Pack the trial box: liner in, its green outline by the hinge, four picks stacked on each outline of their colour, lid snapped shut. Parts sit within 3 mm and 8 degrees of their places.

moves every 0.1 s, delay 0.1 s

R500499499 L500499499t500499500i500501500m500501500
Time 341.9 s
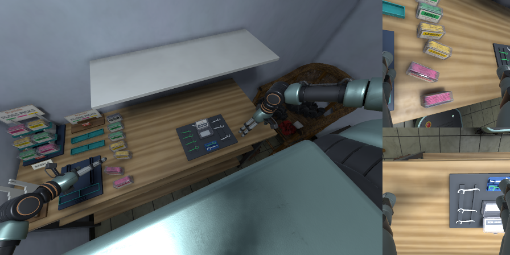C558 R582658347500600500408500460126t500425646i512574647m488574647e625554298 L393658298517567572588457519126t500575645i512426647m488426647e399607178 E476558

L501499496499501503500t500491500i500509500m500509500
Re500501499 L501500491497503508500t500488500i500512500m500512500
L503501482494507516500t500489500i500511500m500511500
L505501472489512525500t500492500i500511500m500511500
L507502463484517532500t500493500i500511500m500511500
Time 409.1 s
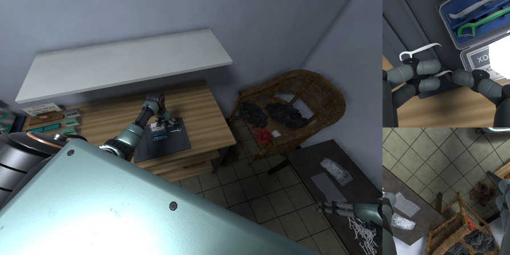C558 R641658251500600500409500540126t500425646i512574647m488574647e634553186 L465692373510599503406508532013t500516630i512486631m488486631e436622295 E524558

L506499510502546506500
L505501510501542506500
L505503509500537505500
L503505506500527503500
L502506503500517502500
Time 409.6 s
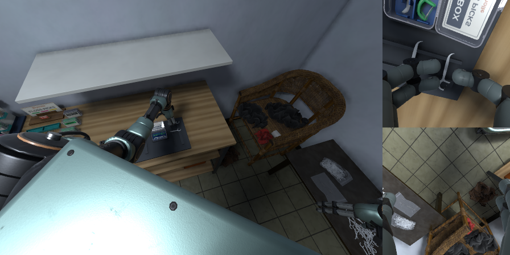C558 R641658251500600500409500540126t500425646i512574647m488574647e634553186 L468693378501600500454500589013t500516630i512486631m488486631e446619302 E524558

L500505500500508501500
hold
hold
hold
L499507500
L499515499
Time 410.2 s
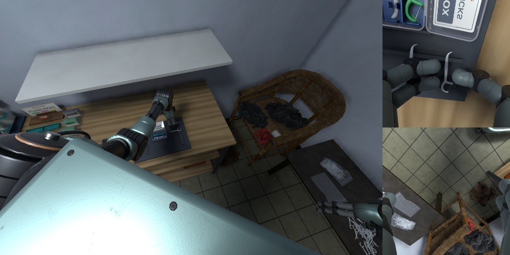C558 R641658251500600500409500540126t500425646i512574647m488574647e634553186 L468695379500600500464500593013t500516630i512486631m488486631e448618304 E524558

L500517499
L499514499
L499508499
hold
hold
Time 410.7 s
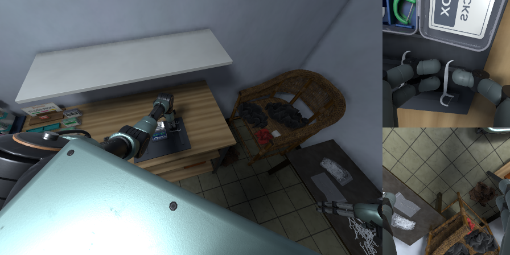C558 R641658251500600500409500540126t500425646i512574647m488574647e634553186 L468702379500600500463500593013t500516630i512486631m488486631e450617306 E524558

hold
Lt500494500i500505500m500506500
hold
Li500505500
Lt500496500i500505500m500506500
Lt500496500i500505500m500505500
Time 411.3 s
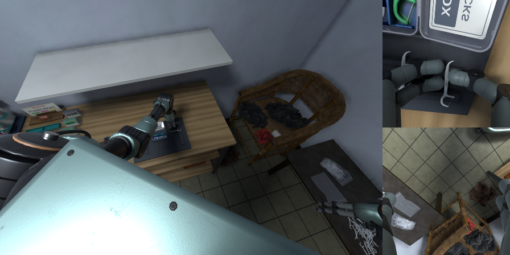C558 R641658251500600500409500540126t500425646i512574647m488574647e634553186 L468702379500600500463500593003t500510630i512490631m488491631e450617306 E524558

Lt500496500i500505500
L499495499t500500498i500500499m500502498
L499488499500501500500t500498497i500501498m500504497
L498478499500496499500
L497468497501488498500t500496498i500502499
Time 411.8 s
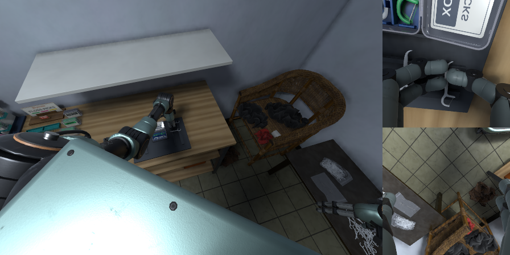C558 R641658251500600500409500540126t500425646i512574647m488574647e634553186 L468700378500600500464500593000t500509630i512494630m488493631e449618305 E524558

L495468494501476497500
L493479492500464495500
L492489490499456493500
L491494490498453492500
L491497490497451491500
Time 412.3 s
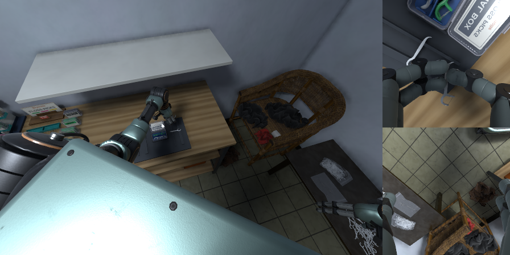C558 R641658251500600500409500540126t500425646i512574647m488574647e634553186 L466688376506600502423503564000t500509630i512494630m488493631e440621298 E524558

L491498489496449490500
L491499489494449490500
L491499489493449490500
L490500489491448490500
L491500488490448489500
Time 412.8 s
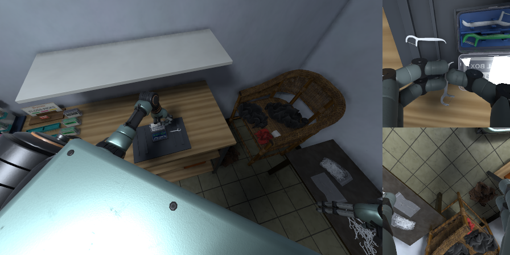C558 R641658251500600500409500541126t500425646i512574647m488574647e634553186 L462687370520598506407521469000t500509630i512494630m488493631e425622290 E524558

L491500489489449489500
L491500489488451489500
L491500489487453489500
L492500490487457489500
L492501491487460489500
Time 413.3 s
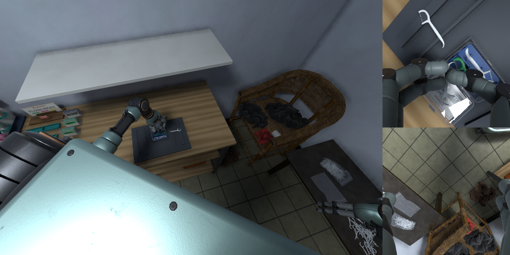C558 R641658251500600500409500540126t500425646i512574647m488574647e634553186 L459687365531595509464521409000t500509630i512494630m488493631e416620285 E524558

L493501492488464490500
L495502493489470492500
L496504495492480495500
L497504496495488497500
L499501498499495498500
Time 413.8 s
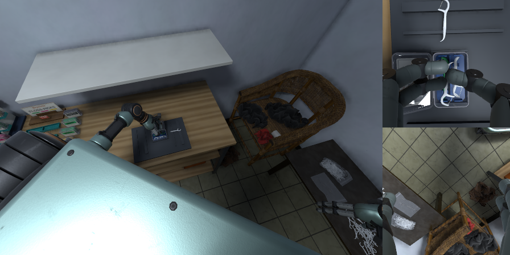C558 R641658251500600500409500540126t500425646i512574647m488574647e635553186 L456688361539591511523502403000t500509630i512494630m488493631e409617281 E524558

L499500499
L499500499500500500500
hold
hold
L502503496500500501500
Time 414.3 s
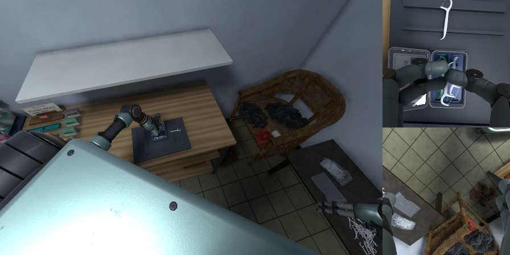C558 R641658251500600500409500540126t500425646i512574647m488574647e634553186 L456689361540591512528500404000t500509630i512494630m488493631e409617280 E524558

L504508493500500503500
L504512492499500503500
L502513493499500503500
L500511495
L498508498
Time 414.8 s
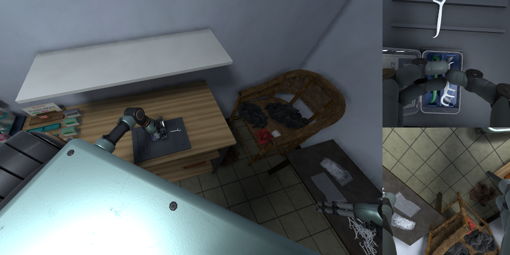C558 R641658251500600500409500540126t500425646i512574647m488574647e634553186 L457694358537592511528500404000t500509630i512494630m488493631e412620279 E524558

L499504499
Lt500497498i500501500
Lt500499499m500501499
Lt500501500i500499500m500499500
Lt500502500i500498500m500498500
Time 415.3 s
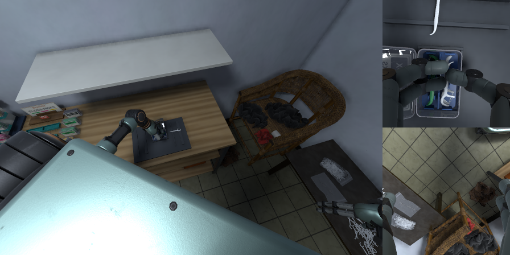C558 R641658251500600500409500540126t500425646i512574647m488574647e634553186 L457696358536593511528500404000t500509630i512494630m488493631e413620278 E524558

Lt500504500i500496500m500496500
Lt500506500i500493500m500493500
hold
hold
Li500498501
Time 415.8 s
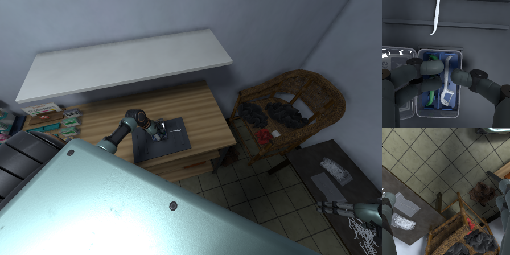C558 R641658251500600500409500540126t500425646i512574647m488574647e634553186 L457696358536593511528500404010t500515630i512488630m488487631e413620278 E524558

Lm500499499
Li500499500m500500499
hold
L499498499
L499496499
L499495499
L499494499
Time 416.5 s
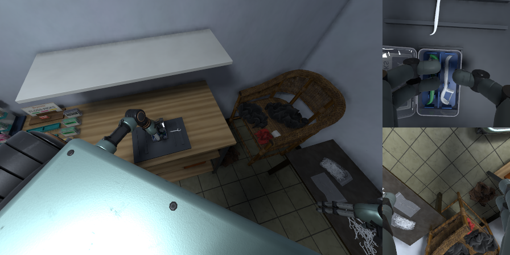C558 R641658251500600500409500540126t500425646i512574647m488574647e634553186 L457695358536593511528500404013t500516630i512486630m488486630e412620278 E524558

L500493499
L500494499
L499497500
hold
hold
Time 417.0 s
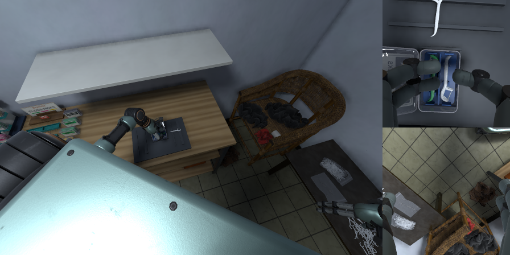C558 R641658251500600500409500540126t500425646i512574647m488574647e634553186 L457693358536593511528500404013t500516630i512486630m488486630e411620278 E524558

L500499500502506501500
L502499501505514503500
L505500502509527506500
L507500503512538509500
L508500504513545510500
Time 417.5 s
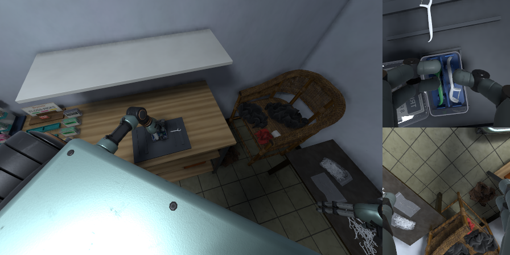C558 R641658251500600500409500540126t500425646i512574647m488574647e635553186 L458693359533594510500510401013t500516630i512486630m488486630e414620279 E524558

L508500504514548510500
L508500505513550510500
L508500505512550510500
L508499505510551510500
L509500504509552510500
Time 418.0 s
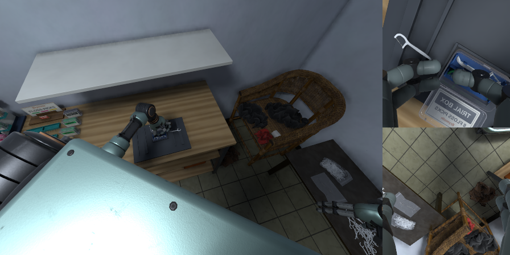C558 R641658251500600500409500540126t500425646i512574647m488574647e634553186 L463694361521597506416522451013t500516630i512486630m488486630e425624283 E524558

L509500504508552509500
L508500504507551508500
L508500505506552508500
L508500505505551508500
L508500505504552507500
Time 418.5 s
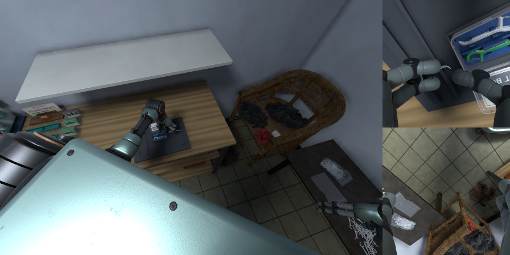C558 R641658251500600500409500540126t500425646i512574647m488574647e634553186 L467694364511599503406510534013t500516630i512486630m488486630e434625287 E524558

L508500504503552507500
L508500504502549506500
L507499504501546506500
L505499503500535505500
L503500501499522503500
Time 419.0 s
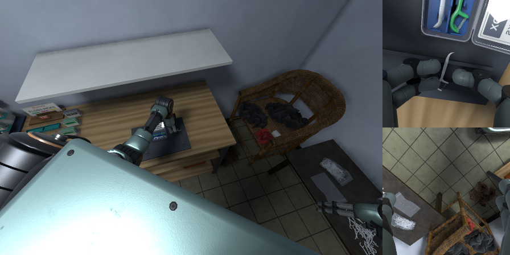C558 R641658251500600500409500540126t500425646i512574647m488574647e634553186 L471694366501600501466500594013t500516630i512486630m488486630e443625291 E524558

L501500500500510501500
hold
hold
L499507499500500500500
L499515498
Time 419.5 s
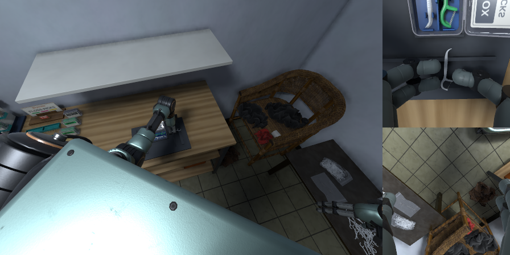C558 R641658251500600500409500540126t500425646i512574647m488574647e634553186 L472695367500600501479499598013t500516630i512486630m488486630e446625292 E524558

L499518498
L499515499
L499508500
hold
L499499499
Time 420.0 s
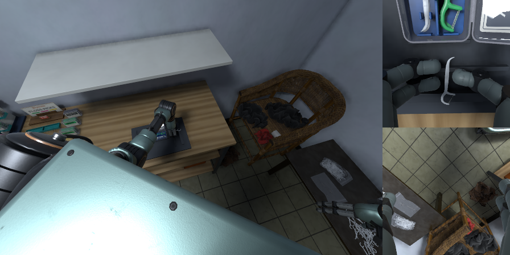C558 R641658251500600500409500541126t500425646i512574647m488574647e634553186 L472702366500600500479500598013t500516630i512486630m488486630e447624293 E524558

hold
Lt500495499i500504500m500504500
Li500505500m500505500
Lt500495500m500505500
Lt500496500i500505500m500505500
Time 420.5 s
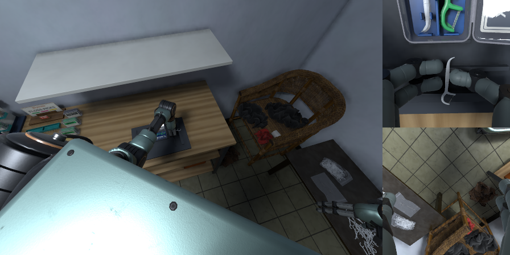C558 R641658251500600500409500540126t500425646i512574647m488574647e634553186 L472702366499600500479500598005t500512629i512489630m488489631e447624292 E524558

Li500505500m500505500
Lt500497500i500505500m500505500
L499498500t500496500
L499492500t500499499i500500499m500501499
L499484499500498499500t500498497i500501498m500502497
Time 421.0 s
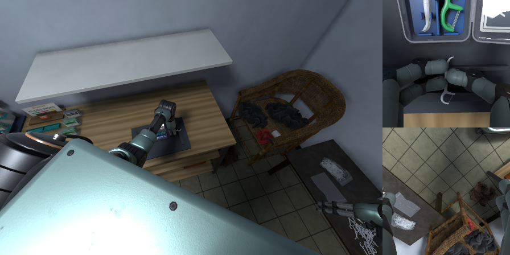C558 R641658251500600500409500540126t500425646i512574647m488574647e634553186 L472701366500600500479500598000t500509631i512494631m488493632e447624292 E524558

L497477498500489498500m500503497
L494473498500477497500t500496498i500503499m500504498
L491478497500465495500
L490487497499459494500
L490493497498455493500
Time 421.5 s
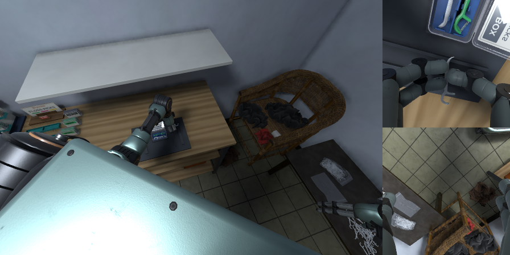C558 R641658251500600500409500540126t500425646i512574647m488574647e634553186 L470691365505600502444501583000t500509630i512494631m488493631e441625290 E524558

L490495497498452492500
L489498496496451492500
L489498496495450491500
L489498497494450491500
L489499496492449490500
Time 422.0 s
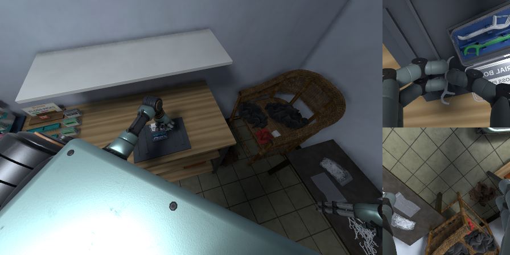C558 R641658251500600500409500541126t500425646i512574647m488574647e634553186 L465689364516599505402516511000t500509630i512494631m488493631e430624287 E524558

L489500496491449490500
L489500496490449490500
L489500496489450490500
L489499496488451489500
L489499496487452489500
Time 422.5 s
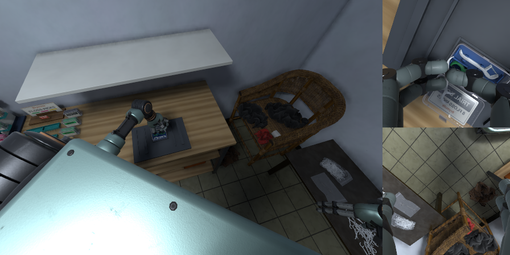C558 R641658251500600500409500540126t500425646i512574647m488574647e634553186 L459689362529595508445524420000t500509630i512494631m488493631e417621283 E524558

L489500496486452489500
L490500497485455489500
L490500497485459489500
L493499497489470492500
L495499497493480495500
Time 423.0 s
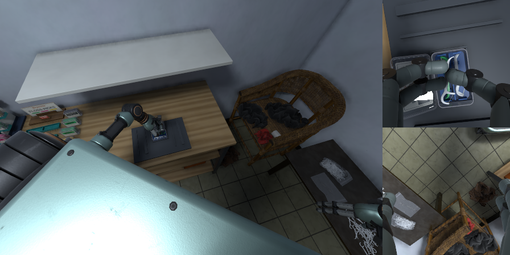C558 R641658251500600500409500540126t500425646i512574647m488574647e634553186 L455689361539592511515505401000t500509630i512494631m488493631e410618281 E524558

L498499498496490497500
hold
hold
L501504497
L502508493501500500500
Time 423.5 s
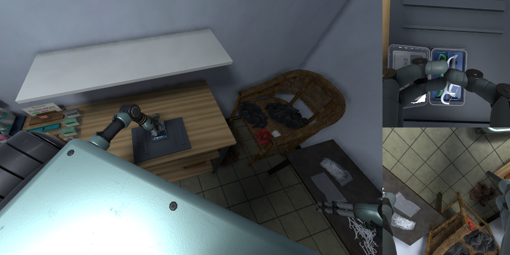C558 R641658251500600500409500540126t500425646i512574647m488574647e634553186 L455689360541591511528500404000t500509630i512494631m488493631e408617280 E524558

L502512492501500499500
L501513493501501499500t500495496i500502499
L500511495
L499507497
L498504499
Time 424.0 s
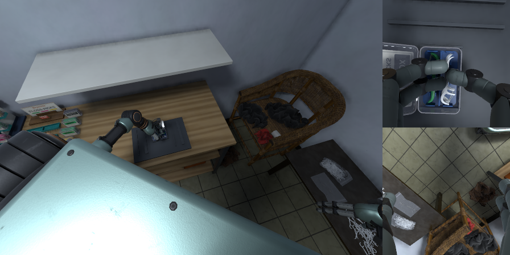C558 R641658251500600500409500540126t500425646i512574647m488574647e634553186 L456695358542590512527500404000t500509630i512494631m488493631e410619278 E524558

Lt500497498i500502499m500503498
Lt500499499i500501499m500501499
Lt500501500i500499500m500499500
Lt500502500i500498500m500498500
Lt500504500i500496500m500496500
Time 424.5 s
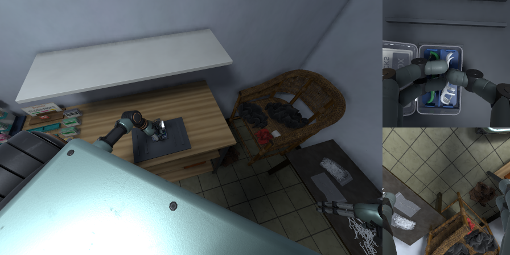C558 R641658251500600500409500540126t500425646i512574647m488574647e634553186 L455696357541590512527501404000t500509630i512493631m488493631e410619278 E524558

Lt500506500i500492500m500493500
Li500494500
hold
hold
hold
hold
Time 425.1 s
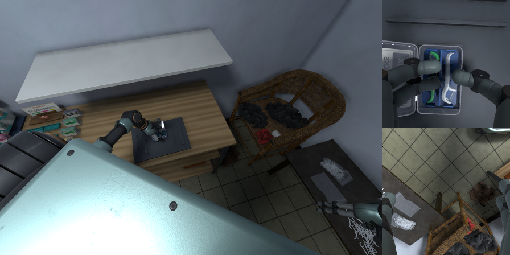C558 R641658251500600500409500540126t500425646i512574647m488574647e634553186 L455696357541590512527501404013t500515630i512486631m488485631e410619278 E524558

Lm500500499
L500498499
L500497499
L499495499
L499493499
L499492499
hold
